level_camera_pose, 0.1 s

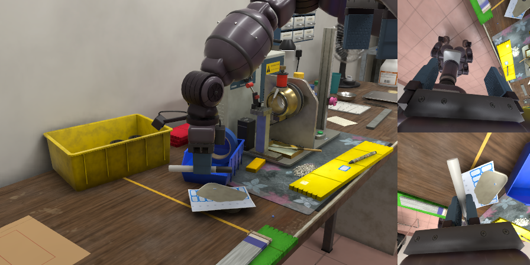R 7 349 757, 0 100 -2, 9 2 100, 13. L 249 64 548, 0 100 0, -6 0 100, 94. Camera 468, 0 34 94, 100 0 0
R502587439500600498509502600013 L562516387500600500494500600094

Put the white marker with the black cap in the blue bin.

R502588446499600498526502596000
